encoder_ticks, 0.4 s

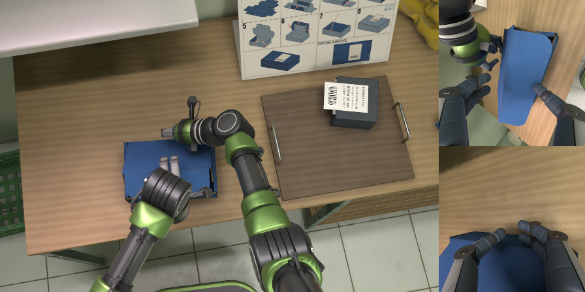R joints -8 22 45 67 -59 57, 621 -30 73, 33 27 -90, 4 -96 -28, 20, tips 0 -19 145, 12 18 147, -12 19 147. L joints -36 1 98 3 -102 38, 472 -7 180, 58 1 -81, -81 -3 -58, 71, tips 0 45 145, 12 -43 146, -12 -43 146. Torso joints 798. Base. Camera 212 -87 1354, 27 -3 -96, -12 -99 0
1961,2293,2562,2808,1376,2698,20,0,-19,145,12,18,147,-12,19,147,1642,2065,3158,2083,885,2478,71,0,45,145,12,-43,146,-12,-43,146,798,0,0,2048

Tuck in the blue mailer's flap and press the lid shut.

1961,2293,2561,2809,1378,2698,19,0,-19,145,12,18,147,-12,17,146,1712,2126,3051,2189,876,2509,69,0,43,146,12,-43,146,-12,-43,146,798,0,0,2048
